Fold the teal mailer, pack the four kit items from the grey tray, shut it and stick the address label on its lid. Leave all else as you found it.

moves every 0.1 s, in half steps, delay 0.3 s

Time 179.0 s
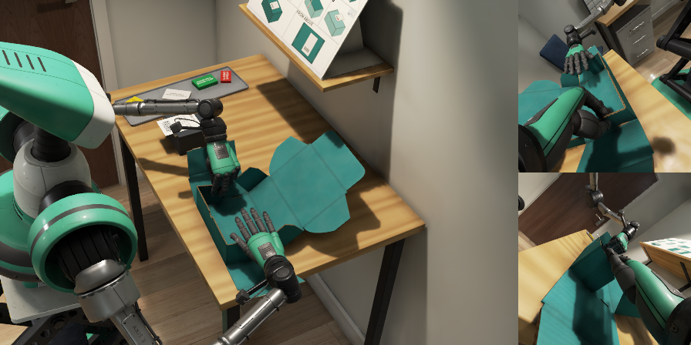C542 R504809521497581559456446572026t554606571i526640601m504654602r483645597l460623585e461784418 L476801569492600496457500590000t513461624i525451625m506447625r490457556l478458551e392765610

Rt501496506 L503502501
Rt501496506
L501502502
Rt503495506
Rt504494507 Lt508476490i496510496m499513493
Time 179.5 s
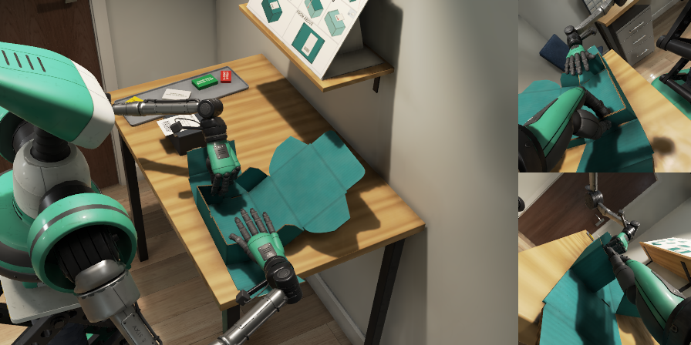C542 R504809521496581559456446572026t555606571i526640601m504654602r483645597l460623585e461784418 L476801569492600496457500590000t513461624i525451625m507447625r490457556l478458551e392766610

Rt504494507 Lt503490497i498504499m499506498
Rt505494507 Lt500501500i500500499m499500500
Rt505494507 Lt499501500i500499500m498499500
Lt500501500i501496501m499498500
Rt505494507 Lt500501500i501496501m500497500
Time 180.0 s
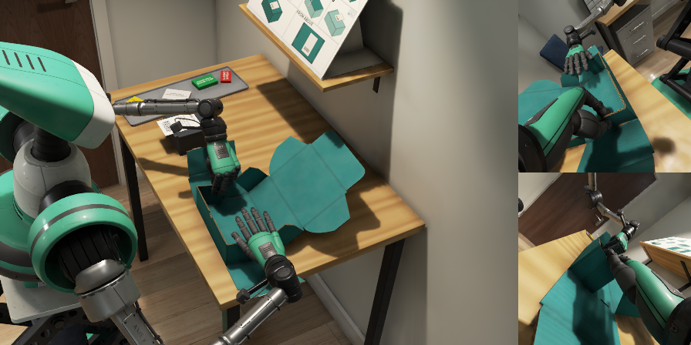C542 R504809521496581559457446572027t551605573i526641601m504654602r483645597l460623585e462784418 L476801569492600496457500590000t513462624i524450626m507447626r490457556l478458551e392765610

Rt506494507 Lt501504499i501494500m500495499
Lt502511500i502484499m500490500r500501502l500501501
Lt502509500i500484498r500502506l501502505
Rt505494506 Lt501504500i499489499r500502504l500502504
Rt506494505 Li498497501r500502506l501502504
Rt506494506 Li499501501r500501505l500501505
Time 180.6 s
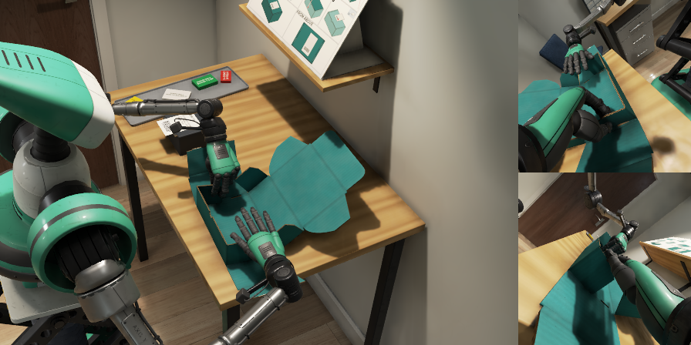C542 R504809521495581559456446572028t554605574i526641601m504654602r483645597l460623585e462784418 L476801569492600496457500590020t515472624i525437625m507437626r490458558l478460552e392766610

Rt507493507 L503498501t500500501
Rt507493507 L503470501
Rt507494505 L506436504r500500501
L525430514504500494500r500500501
Rt507492507 L546444524506502486500
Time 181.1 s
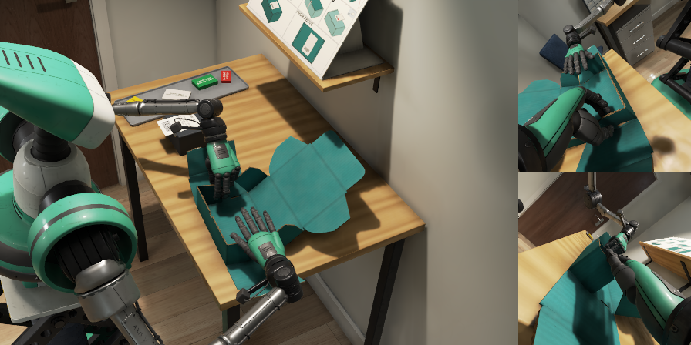C542 R504809521495581559457445572028t555605574i526641601m504654602r483645597l460623585e462784418 L476800569492600496457500590022t515472624i524434626m507435626r490460565l478461559e392765610

Rt507493506 L564460533508504480500
Rt508491507 L575474538510504475500
Rt508492507 L578486539512504474500
Rt509492507 L573496537512506476500
Rt510492506 L551516526
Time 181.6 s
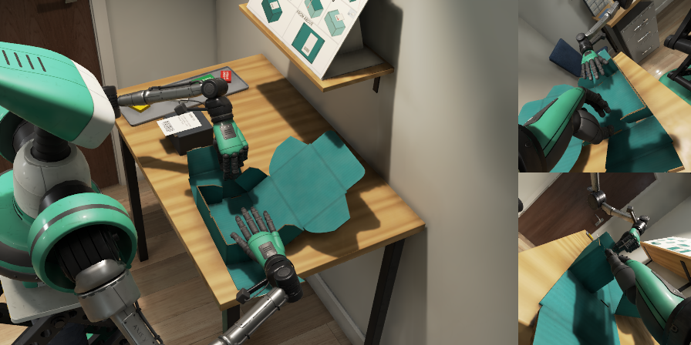C542 R504809521496581558457446572028t554604574i526641601m504654602r483645597l460623585e462784419 L486785575504600501459500591022t515472625i524435625m507435626r490460566l478461560e401760610

Rt507492506 L525538514502500499500
L510548506498500505500
L504550503496500506500
Rt511492505 L503536501
Rt513491505
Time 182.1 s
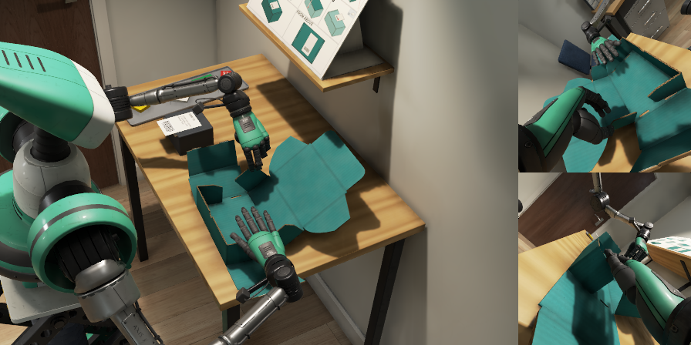C542 R504809521495581558457446572028t554604575i526641600m504654602r483645597l460623585e462784418 L500789582515599507461500592022t515472625i524435625m507435626r490460566l478461560e406761607

hold
Rt511492504
hold
hold
L502500499
Rt511492504 L503502496
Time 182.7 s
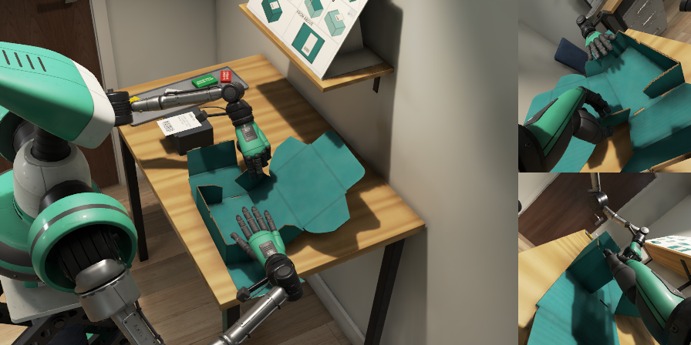C542 R504809521495581558458446573029t556603575i526641600m504654602r483645597l460623585e462784419 L500795582513599505461500592022t515472625i524435625m507435626r490460566l478461560e406762606

Rt510493504
Rt509493504
Rt508494505
Rt506494505
Rt505494506 Lt500494500i500505500m500506500
Rt501495507
Rt504494506 Lt500494500i500506500m500506500
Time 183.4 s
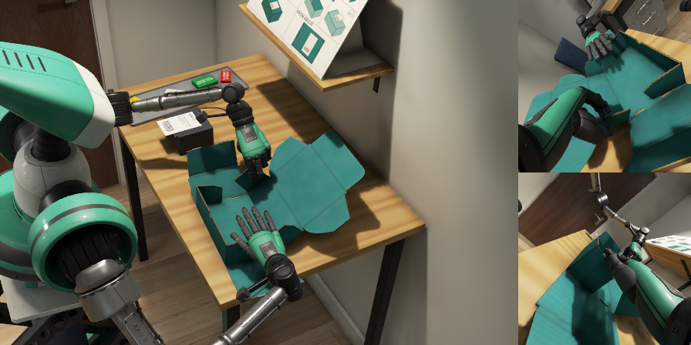C542 R504809521495581558458446573028t557604573i526641600m504654602r483645597l460623585e462784418 L500795581513599505462500592022t515472625i524435625m507435626r490460566l478461560e407762606

Rt503495506 Lt500494500i500506500m500506500
Lt500494500i500506500m500506500
Rt504495506 Lt500494500i500506500m500507500
Rt502495506i500500499 Lt500494499i500506499m500505499
Rt501496506 Lt501491496i499504498m499505497r500500499
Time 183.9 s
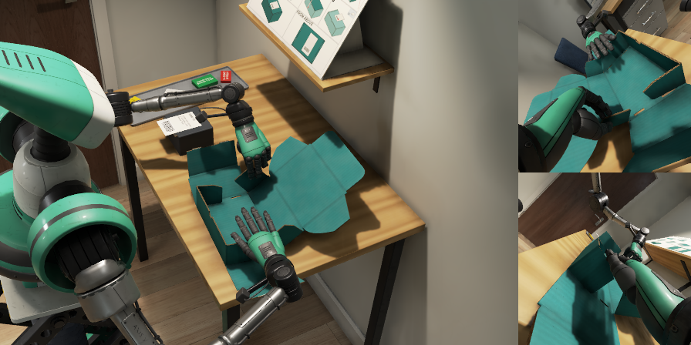C542 R504809521495581558457446572028t553604574i526641600m504654602r483645597l460623585e462784418 L500795581513599505461500592004t515463625i524443626m507445626r490460566l478461560e406762606

Ri500500499 Lt502479491i498508496m498509494r500500497l501499498
Rt501496506i501504495 Lt504469485i496512494m498514491l501499497
L496502497501500497500i497513494r500500497
Rt500496506 L485504492505500488500m499515492r500500497l501500498
L475506486508500480500i498514494r500500497l501500498e447508520
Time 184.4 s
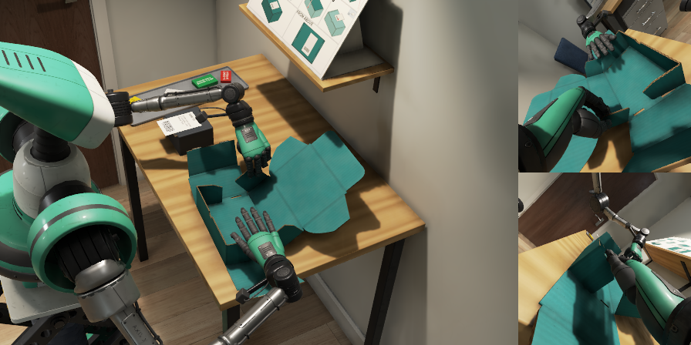C542 R504809521496581558457446572026t552605575i526639603m504654602r483645597l460623585e462784418 L500795581513599505462500592000t515460624i523447625m506447625r490460564l479461558e407762606

Rt500496506 L470510481510500479500i496513494r500500497l500500498
Ri500503496 L470514480509500478500
Rt500497505 L469518482510500475500r500499497l500500498
L468520485510500475500
L469524487510502475500i498514493r500499498l500499498
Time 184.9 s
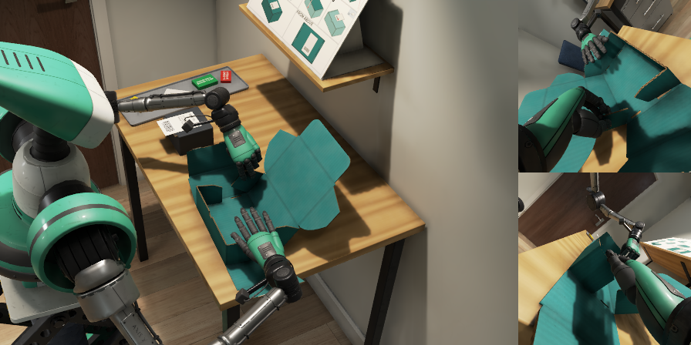C542 R504809521496581559456446572027t551605575i527640601m504654602r483645597l460623585e462784418 L494795578530595513461500592000t514459624i523447625m504448625r490460560l479460555e394764610

Rt502496505 L471526488510502475500
Rt503495505 L471530488511500477500m501513493r499499499l500499499
L475528490509500482500
Rt505495505 L486520494503500492500
Rt505495505 Lr500499499l500499499
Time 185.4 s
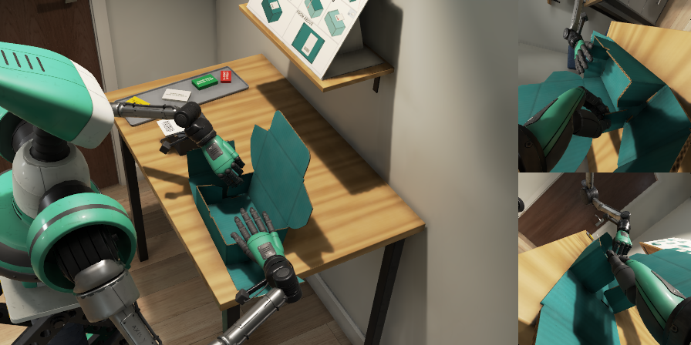C542 R504809521496581559456446572027t550605575i526640601m504654602r483645597l460623585e462784418 L487798574552582522461500592000t513459624i522446625m504448625r490458557l478459552e376766612

hold
Rt503496505
R501522502497500499500t503496505
R497524499495500507500t502496505
R495526498491500513500
R493526499490500516500
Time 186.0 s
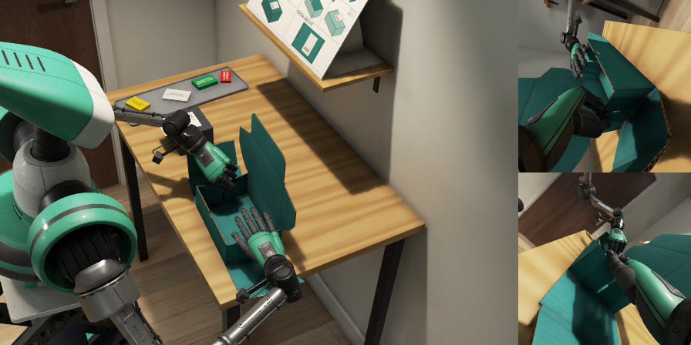C542 R504809521495581558457446572027t551605574i526640601m504654602r483645597l460623585e462784419 L485800574556579524461500592000t514459624i522446625m506448625r490457556l478458551e373766612

R492526497488500517500t502497505
R491524496489500519500t501497505
R491524496489500519500t500497504
R492524497489500519500
R493524499492500515500t499498504
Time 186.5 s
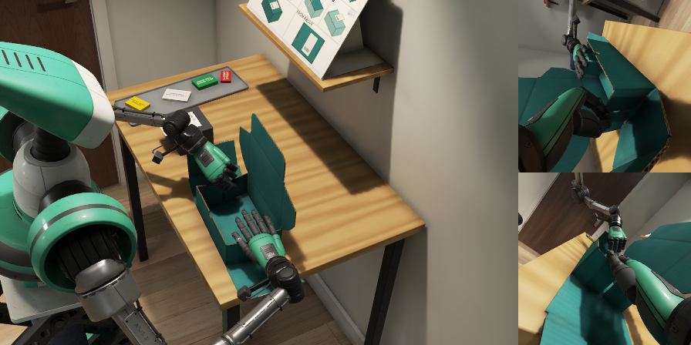C542 R501811519480583551467445577027t551605575i526640601m504654602r483645597l460623585e464783420 L485800574556579524461500592000t514459624i522446625m506448625r490457556l478458551e373766612

R495520498495500507500
R497520499496500502500t498499503
hold
Rt499498503
Rt501498503 Lt502482493i499509497m499508496
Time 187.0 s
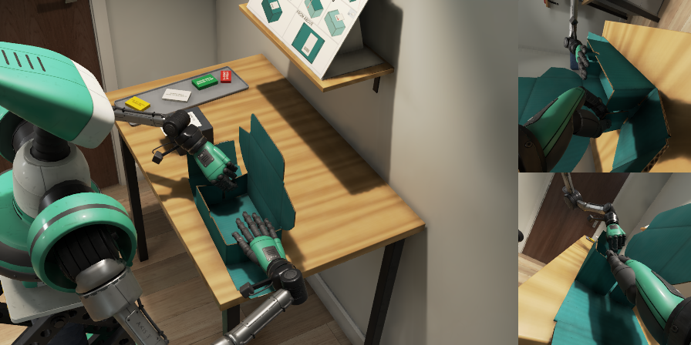C542 R499812519471583548473445579027t550605575i526640601m504654602r483645597l460624584e464783421 L485800574556579524461500592000t514459624i522446625m506448625r490457556l478458551e373766612

Rt501498503l500498502 Lt500497499i500502499m500501499
L495494498t500501500i500499500m500499500
L478462491t500501500i500499500m500499500
R498520501 L465434488497502504500t500501500i500498500m500498500
R497520499 L468430498494502510500t500502500i500497500m500498500
Rt499498503 L480444510487502518500t501507500i500492500m500491500r500500503l501502502
Rl500498502 L493456521481502525500t501512500i501487500m500486500r500501504l500501503
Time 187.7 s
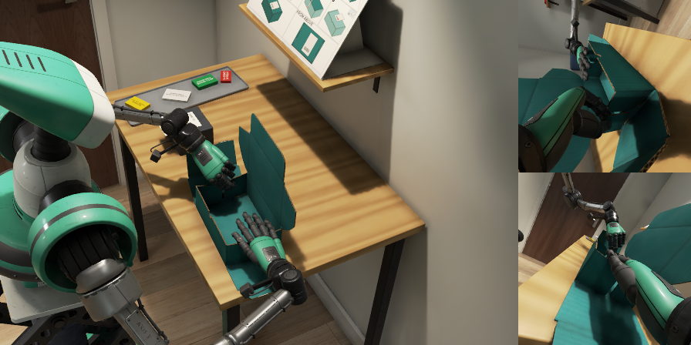C542 R500812519471583548473445579027t552605574i526640601m504654602r483645597l460623584e464783421 L482795572555580523461500592001t514462624i522445625m506446625r490457556l478458551e370762614

L498462528479502529500t501516500i501483500m500483500r500502507l501502506
Rt500498503 L499464530477502530500t500518500i501482500m500482500l500500504
L499464530477504530500t500515500i501486500m500486500r500499503l500500502
L498466528480504530500i501493500r500500502l500500502
L498466528480502530500r500500502
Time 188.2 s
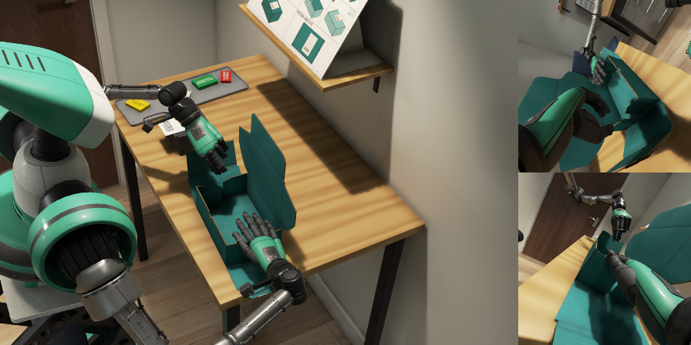C542 R500812519471583548473445579027t550605574i526641601m504654602r483645597l460622585e464783421 L477781576540591510462506592032t515476625i523428625m506429625r490459562l478460556e374757616

L499470530479502529500
L496476536477504525500r500501501l501500501
L488488551474504515500r500501501
Rl500499502 L478502567473502505500
L469518581470500495500l500501501
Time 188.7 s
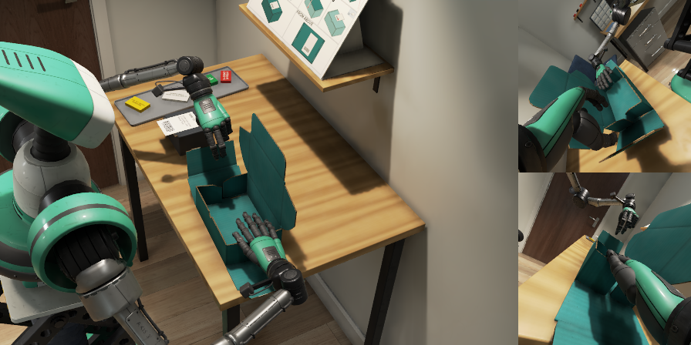C542 R500812519471583548473445579027t550605574i526641601m504654602r483645597l460622585e464783421 L474773583515598489463516591055t515488624i524418625m506418625r490459565l478460558e384756616

Rl500498503 L466528589468500489500
L465534591467500488500e472510498
Rl499498503 L472530577472500489500
Rl499498502 L486518543
Rl499497503
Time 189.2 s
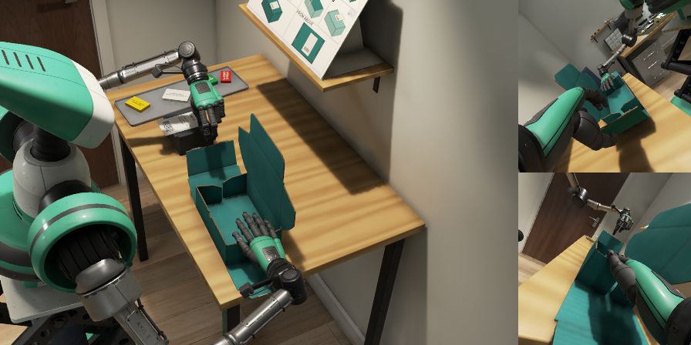C542 R500812519471583548473445579027t550605574i526641601m504654602r483645597l461623585e464783421 L467775601516591462465541584055t515488624i524418625m506418625r490460566l479461560e377758616

L504500498
Rl499498502
Rt500499503 L503502501500500500500
L503504501
Rt500498503l499499501 L501524497495500498500
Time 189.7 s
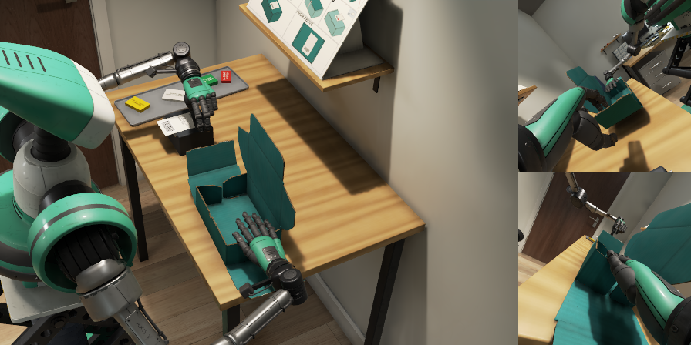C542 R500812519471583548473445579027t550605574i526641600m504654602r483645597l460622586e464783421 L463778609520587454467550580055t515488624i524418625m506418625r490460566l479461560e377759616

L501548493489500496500
L504562487487500496500
Rt501498503 L510562479487500496500
Rl500499502 L515546468488500495500
Rt500498503 L520526459492500497500
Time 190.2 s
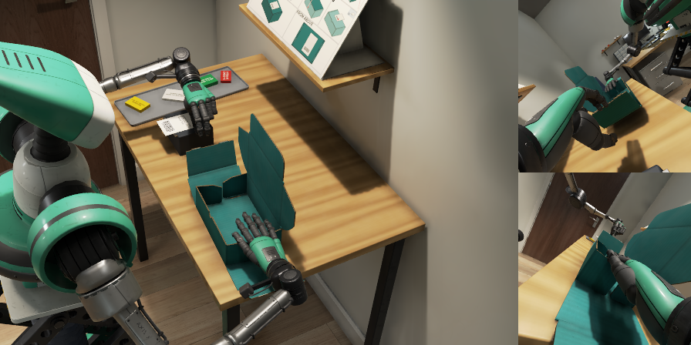C542 R500812519471583548473445579027t550606574i526641600m504654602r483645597l460623585e464783421 L463784607521584450468555577055t515488624i524418625m506418625r490460566l479461560e376763614

Rt500498503 L516510470
L507504487
Rl500496505 L504502498499498498500
Rl500495505
Rl500495505
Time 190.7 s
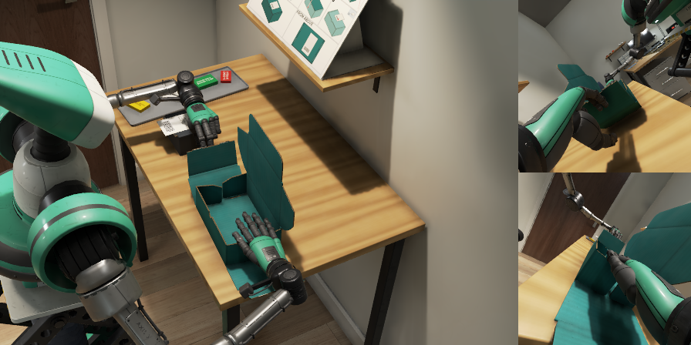C542 R500812519472583548473445579027t549605574i526641600m504654602r483645597l460624584e464783421 L467792599524579444469561573055t515488624i524418625m506418625r490460566l479461560e377768611

hold
Rl499500500 L504500498
Rl499500500 L505498493
Rl499500500 L506496490
Rl499499500 L506498490e499494503
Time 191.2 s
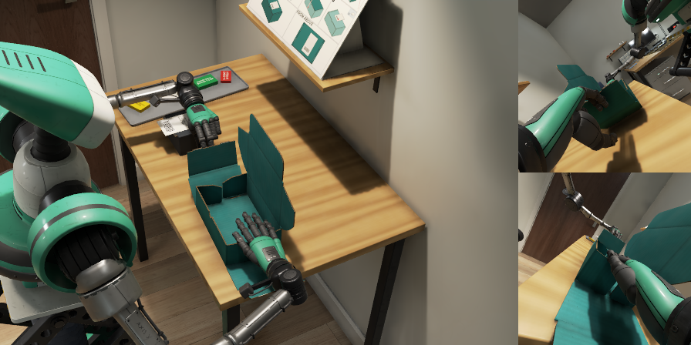C542 R500812519471583548473445579027t550605574i526641600m504654602r483645597l461621587e464783421 L467792599525579444469562572055t515488624i524418625m506418625r490460566l479461560e377768611

L506498490
Rl499499501 L506496490
L506496490
Ri500500499 L506496490
L506498490
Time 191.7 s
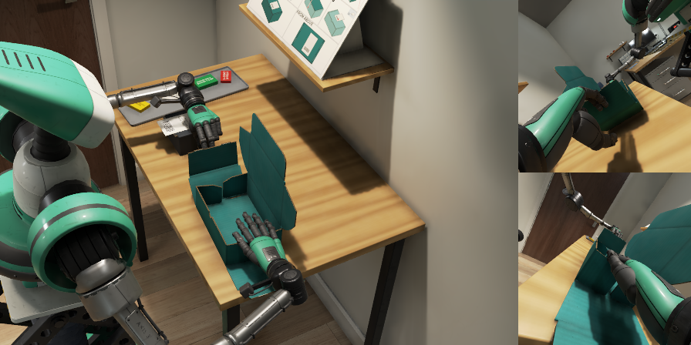C542 R500812519471583548473445579027t550606574i526641600m504654602r483645597l460622585e464783421 L468791597525579443469562572055t515488624i524418625m506418625r490460566l479461560e377767611

Ri500500499l500499502 L508498489
Ri501504495 L508498489
Rl501498503 L506498490
L506498490m500500501
Ri500504495 L506498490
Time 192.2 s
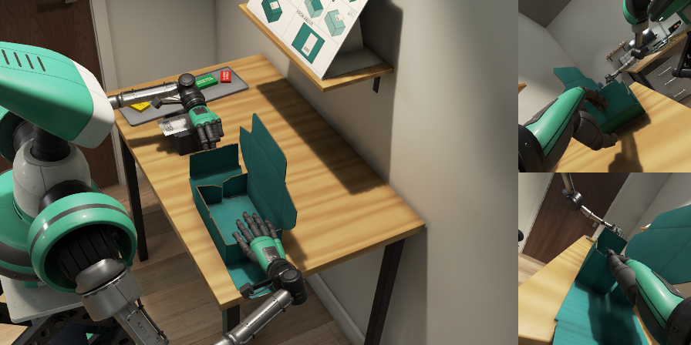C542 R500812519471583548473445579026t550605574i526638603m504654602r483645597l459624584e464783421 L469790594525579444469562572055t515488624i524418625m506418625r490460566l479461560e377768611

L508498489
L508498489
L506498490
L506498490
Rl499497503 L506500490
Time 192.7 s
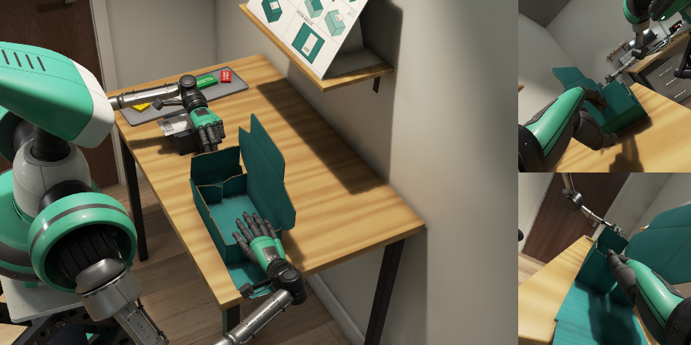C542 R500812519471583548473445579027t550605574i526641601m504654602r483645597l460624584e464783421 L470789591525579443469562572055t515488624i524418625m506418626r490460566l479461560e377768610

L506500490m500500499
Rl499497503 L506498490
Rt500498504 L507498492
hold
hold
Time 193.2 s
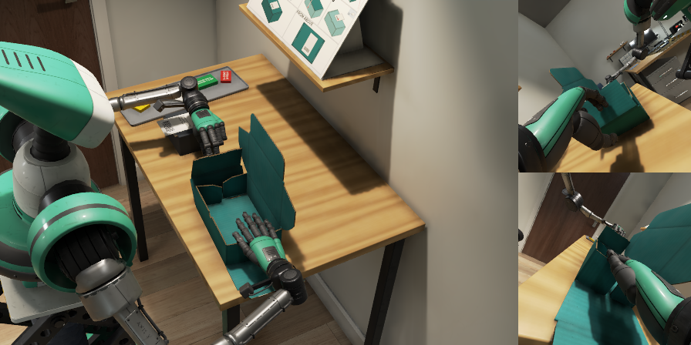C542 R500812519471583548473445579027t550605574i526641600m504654602r483645597l460622586e464783421 L471789588525579443469562572055t515488624i524419625m506419625r490460566l479461560e377769610

hold
L511502481i500499501
Rl500499502 L519502461
L522502451504500503500
Rl500499502 L522502451506500504500
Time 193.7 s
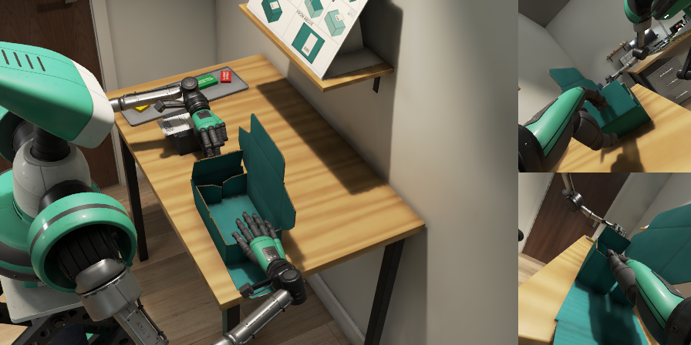C542 R500812519471583548473445579027t551606574i526641600m504654602r483645597l460622586e464783421 L472788586525579444469562572055t515488624i524418625m506419625r490460566l479461560e378769610

Rt500498503l499498502 L523504453511500504500e514498502
L523508453517500507500t500497500i500501499m500502500e516492505
Rl499497503 L521508462523500511500t500496500m500501500
L517508471528500511500t501487498i500505499m500506499r500499498l500499498
Rt501499502l499497502 L512510476530500512500t501480497i499509499m500509499r500500497l501500497
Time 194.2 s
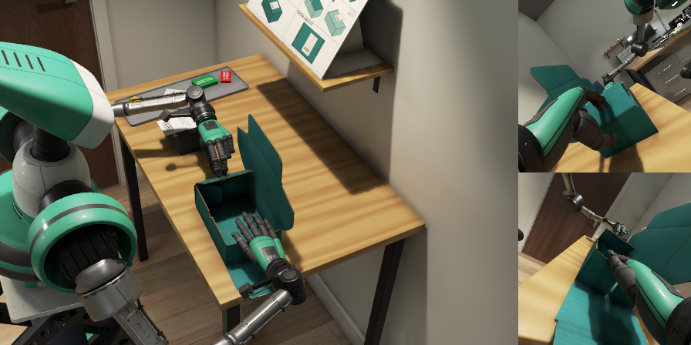C542 R500812519472583548472445579027t550605575i526641600m504654602r483645597l461624585e464783421 L478790574521584450467554577054t515488624i524419626m506419625r490460566l479461560e381770609

Rl499498501 L511512477530500514500t500500501i500502500m500501501r500500501l501500500
Rt501499501 L510514484530498514500t500500501i500500501m500499501r500500502
Rl498499500 L508516489529500512500t500495500i500500501m500499501r500499500l500499500
Rt501499501l498499500 L504516496529500512500t501491499i500502500r500500497l500499498
Rt500499501l498499500 L504516498526500512500t501489498i500504499m500503500r500500497
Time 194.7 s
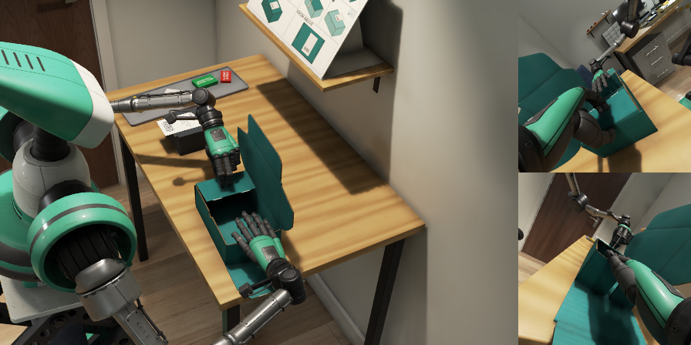C542 R500812519472583549472445578027t551605575i526641600m504654602r483645597l461622586e464783420 L480792569511596475462528588044t515483625i523424625m506425624r490460566l479461559e388765611

Rl498499499 L504512498515500508500t501488498i500504499m500504499r500500497l500500498
Rl498500498 L504508498t500492499i500502500m500503500r500500497l500500498
Rt500499501l498500497 Lt500495499i500500501m500502500l500500498
Rt500500502l498501497 L504506498500500500500t500496499i500499500m500500501r500499498l500499498
Rt500499502l499501497 Lt500497500i500498500
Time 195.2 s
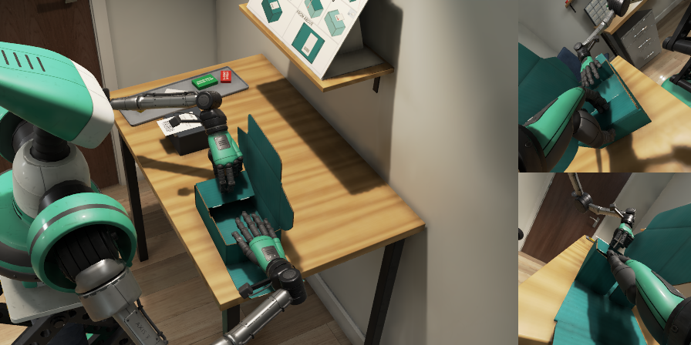C542 R500812519472583549472445578027t549606574i526641600m504654602r483645597l460623585e464783420 L480794569504600492461509592038t515479624i523427625m506426624r490459562l479460556e392763611

Rl500499499 Lt500498500m500499500r500499501l500500501
Rt501497504l501498501 Lr500500502
Rl501499501 Lt500498500i500499500m500498500r500501503l501501502
Rt501497505 L502504499l501501502
Rt500497505i500499500
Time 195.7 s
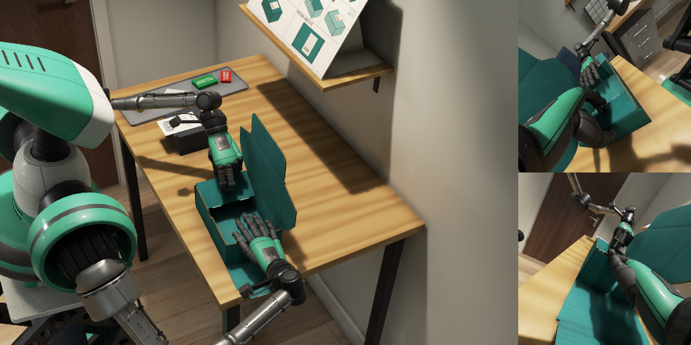C542 R499813519470583547473445579026t550607571i526641600m504654602r483645597l459623582e464783421 L480795569504600493461508592040t515481624i523425625m506426624r490459561l478460555e392763611

Rt499497506l500500501 Lr500500501
Rl501499502 L502508499504500503500t500491499i500503500m500503500l500500501
Rt499497506i501505494 L501514502512500505500t501481496i499508499m500507499r500500499l500499499
Rl501499503 L501520502518502509500t502474493i499511498m499511497r500500497l500499498
L501524502518502509500t502477494
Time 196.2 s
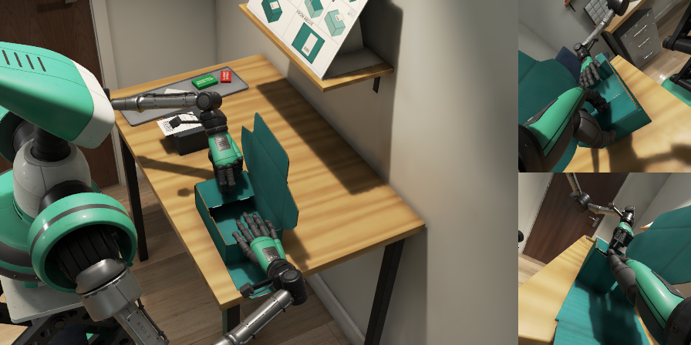C542 R500812519470583547474445579025t551606573i526638604m504654602r483645597l459624582e464783421 L480795569503600494461507592040t515481624i523425625m506425624r490460563l479461557e392763611

L501524502515500508500t502477494i500509498m500509498r500500497l500500498
Ri500503496 L500526500513500507500t502478494i500507498m500507499l500500498
Rl501497504 L502522499t502479493i499508498m500507499r499499498l500499498
L502518499t502478493i499507499m500506499l500499498
Rl501497504 L500516500t502477492m500506499r500499498
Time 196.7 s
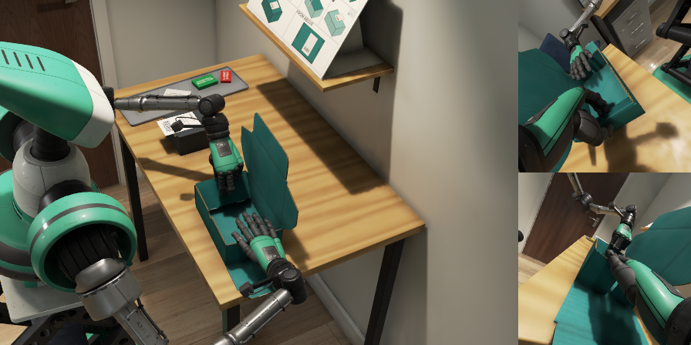C542 R500812519471583548473445579027t551605575i527640601m504654602r483645597l460625583e464783421 L479799571497600509460491591017t515469622i523437623m506436622r491460560l479460554e395762611

Rl500497504 L501516502t502475491i499507498m500508498r500499498
L501516502494500501500t503474490i499509497m500509497l500500499
Rl500498503 L499514503488500499500t503473490i499510497m500510497r500499499
Rl501497503 L499514503485500496500t503473489i499511497m499511496
Rt499499502 L499512503484502495500
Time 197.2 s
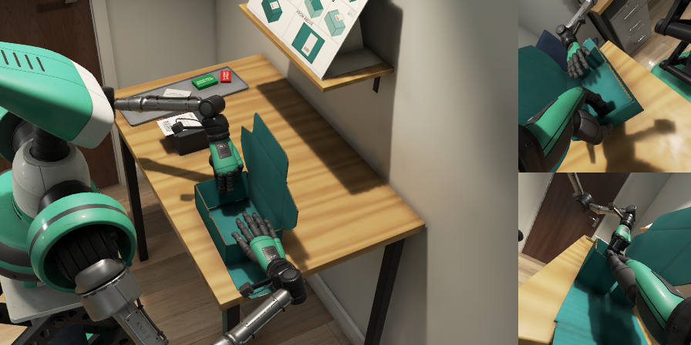C542 R500812519471583548473445579028t551605575i526640601m504654602r483645597l460624584e464783421 L479800572498600507460493592014t515466622i523438624m506437623r490458557l478459552e395762611

Rl501496505 L501512502481502494500t503473489i499513496m499512495l500499499
Rl501496505 L501510502479500493500
Rl500497503 L499508503479500493500e477506503
Rt500499501l500496503 L499508503478502491500
Rl500497502 L501508502481502494500t503476489i498514494m500513494r500499499
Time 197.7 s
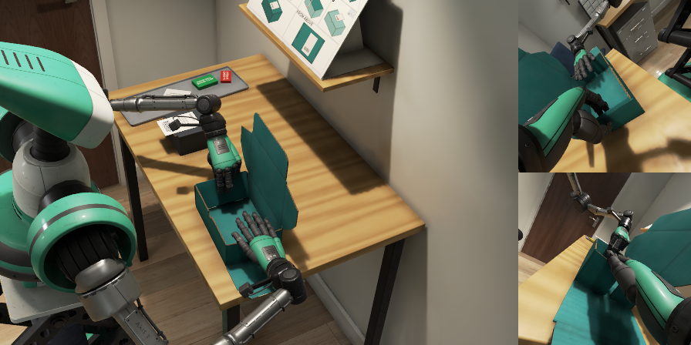C542 R500812519472583548472445579028t551604576i526640601m504654602r483645597l460623585e464783421 L478799572505600491461510591012t515464622i524437625m506437624r490457557l478458551e390764611

Rt500500501l500496503
Rt499500500l500498501 L504508498496500500500
Rt499500500l500498500 Lt502478490
Rt499500500l500499499
Rl500500498
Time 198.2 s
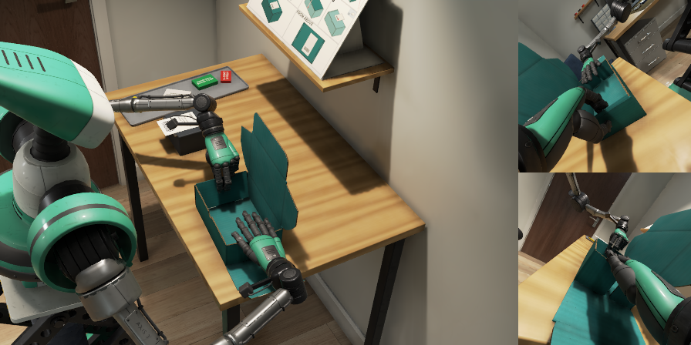C542 R500812519473583549472445579027t551605575i526640601m504654602r483645597l460623586e464783420 L478799573509598482462520590011t515463622i524437624m506437624r490457556l478458551e387765612

Rl500501498
Rl499502497
Rt500498504l500499501
Rl500498502 L503508496506500504500
Rt500497505l500498503 L504512494519500511500
Rl500499503 L503516492530500514500
